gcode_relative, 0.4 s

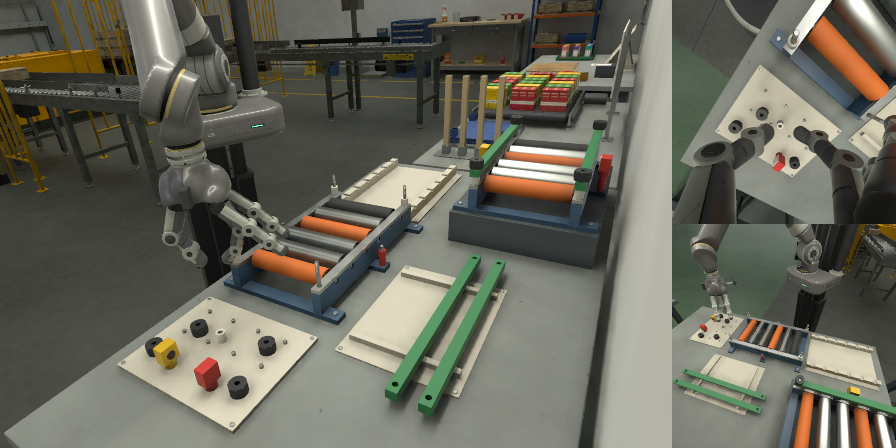R 589 -147 154, 0 2 -100, 40 91 2, 25, tips 0 -25 175, 30 125 157, 0 23 178, -30 125 157. Base. Camera 1299 -231 538, -81 38 -45, 46 89 -8

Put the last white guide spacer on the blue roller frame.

G91 G1 X31.3 Y-16.5 Z-37.9 A1.1 B-0.6 C34.5 S25.4
